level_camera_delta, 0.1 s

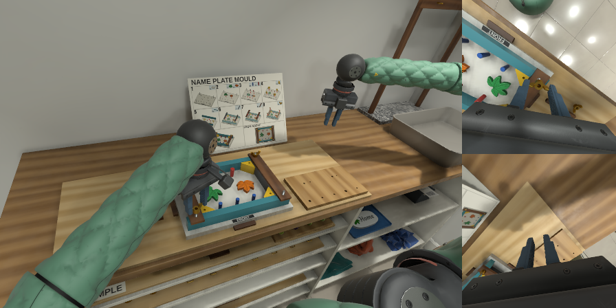R 422 466 858, 0 100 0, 99 0 -13, 19. L -43 528 463, 1 100 0, -72 0 -69, 38. Camera 647, 6 60 80, 100 -9 0

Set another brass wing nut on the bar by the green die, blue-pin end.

L500505501501498501490
